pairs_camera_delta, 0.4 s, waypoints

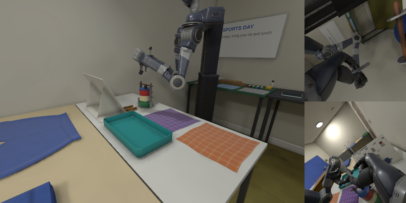R -59 -337 1168, 29 47 -83, -95 2 -32, 16, tips 15 25 124, 15 68 125, 6 43 74, -10 40 66, -22 39 60. L -49 -289 1113, -33 -6 94, -94 1 -33, 9, tips 15 -35 124, 24 -59 125, 6 -59 125, -10 -42 56, -22 -42 51. Base. Camera 399, 0 -95 -32

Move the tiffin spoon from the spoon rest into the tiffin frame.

R: position x=+1 y=+0 z=-4 rotation rx=-1.3 ry=+0.0 rz=-0.2 grip=+1 thumb thumb_x=+1 thumb_y=+0 thumb_z=+0 index index_x=+0 index_y=+0 index_z=+0 middle middle_x=+1 middle_y=+0 middle_z=+0 ring ring_x=+0 ring_y=+0 ring_z=+0 little little_x=+0 little_y=+0 little_z=+0 | L: position x=+8 y=+0 z=+1 rotation rx=-0.1 ry=+0.5 rz=+0.3 grip=-9 thumb thumb_x=+0 thumb_y=-7 thumb_z=-2 index index_x=+0 index_y=+4 index_z=-1 middle middle_x=+0 middle_y=+4 middle_z=-2 ring ring_x=+0 ring_y=+0 ring_z=+0 little little_x=+0 little_y=+0 little_z=+0 | base forward=+0 left=+0 turn_left=+0.0
